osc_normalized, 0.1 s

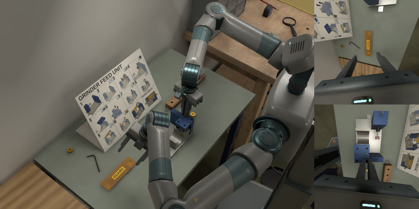R 449 53 125, 0 0 -100, 95 -30 0, 8. L 527 410 189, 37 14 -92, -93 1 -37, 77. Camera 72 1131 1487, 28 -59 -76, -88 -48 4

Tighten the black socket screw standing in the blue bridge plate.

[0.001, -0.006, 0.000, 0.005, 0.003, -0.317, 0.99, 0.000, 0.000, 0.000, 0.000, 0.000, 0.000, -0.20]
